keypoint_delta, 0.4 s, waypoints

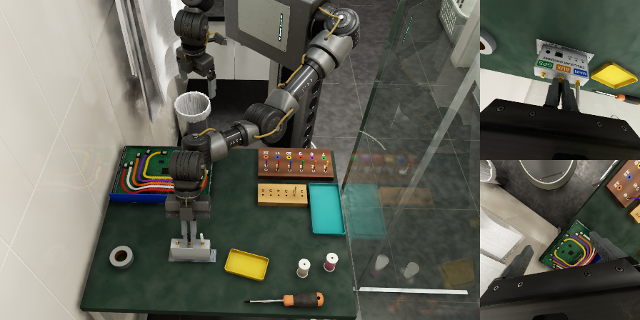R -133 842 987, 0 100 0, 75 0 -66, 110. L -138 987 539, -1 86 -51, 100 1 -2, 8. Camera 1077, 0 77 63, 100 0 0

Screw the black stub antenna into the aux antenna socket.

R500500501500499499500499499 L531501491429499506451499525
